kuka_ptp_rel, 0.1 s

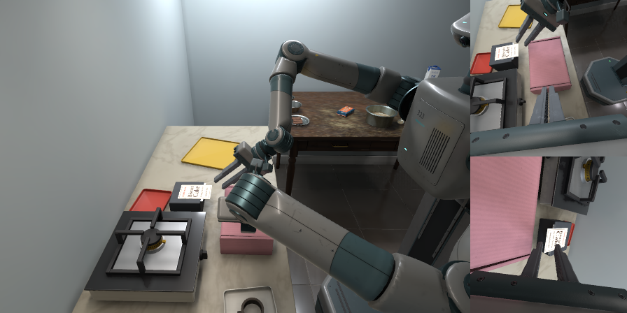R joints 109 18 -127 105 -134 65 23, 755 -91 122, 74 -8 -67, 67 -7 74, 28. L joints 85 40 -72 79 -68 84 -58, 694 174 201, -4 -58 -82, -99 11 -3, 5. Torso joints 707. Base. Camera 754 683 740, -5 -83 -55, -100 7 -1

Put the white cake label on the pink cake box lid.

R: PTP_REL {A1 -0.67, A2 -0.10, A3 -0.17, A4 -1.30, A5 -0.32, A6 -0.76, A7 -0.48}
L: PTP_REL {A1 -0.03, A2 0.00, A3 0.01, A4 -0.05, A5 0.04, A6 0.03, A7 -0.03}
L: GRIP(1.6)
